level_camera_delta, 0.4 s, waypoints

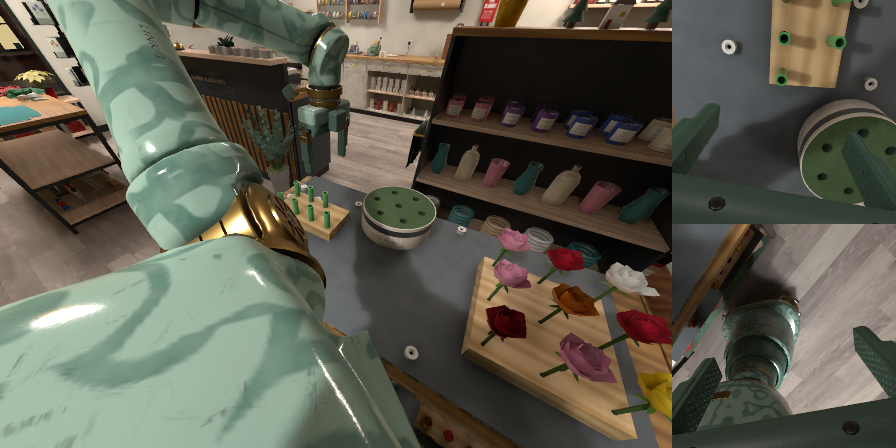R 336 209 -184, 0 100 0, 34 0 -94, 110. L -23 247 499, 0 100 1, 66 0 75, 102. Base. Head 70 43. Camera 511, 0 68 74, 100 0 0

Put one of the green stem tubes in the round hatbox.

R500500500 L500622500500500500438 B500500500 E500500
